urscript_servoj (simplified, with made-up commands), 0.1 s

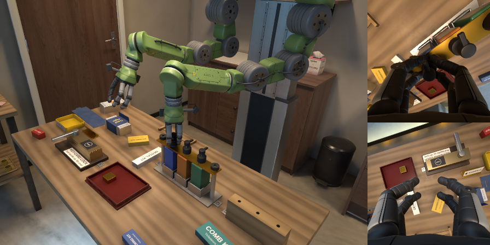R joints 8 -15 89 38 31 -99 127, 621 -275 1061, 46 -6 -88, -24 -97 -6, 37, tips 18 -26 146, 18 26 146, -18 26 146, -18 -26 146. L joints -24 14 55 34 46 -129 -58, 554 -11 976, -1 0 -100, 62 78 0, 2, tips 19 9 145, 18 -9 145, -18 -9 145, -18 10 146. Torso joints 801. Base. Camera 1131 599 1496, -63 -62 -47, -71 71 3
right: servoj([0.1424, -0.2693, 1.5460, 0.6549, 0.5361, -1.7326, 2.2144])
right: rq_move(181)
right: set_thumb([0.018, -0.026, 0.146])
right: set_index([0.018, 0.026, 0.146])
right: set_middle([-0.018, 0.026, 0.146])
right: set_ring([-0.018, -0.026, 0.146])
left: servoj([-0.4135, 0.2462, 0.9580, 0.5875, 0.8115, -2.2525, -1.0161])
left: rq_move(251)
left: set_thumb([0.019, 0.009, 0.145])
left: set_index([0.018, -0.009, 0.145])
left: set_middle([-0.018, -0.009, 0.145])
left: set_ring([-0.018, 0.010, 0.146])
set_torso([0.801])
set_base([0.000, 0.000, 0.0000])

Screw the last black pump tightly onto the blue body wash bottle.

right: rq_move(180)
right: set_index([0.018, 0.027, 0.146])
left: servoj([-0.4149, 0.2629, 0.8984, 0.6555, 0.8373, -2.2980, -1.4739])
left: rq_move(255)
left: set_thumb([0.019, 0.000, 0.140])
left: set_index([0.018, 0.008, 0.137])
left: set_middle([-0.018, 0.006, 0.137])
left: set_ring([-0.018, -0.008, 0.137])
set_base([0.000, 0.000, 0.0001])
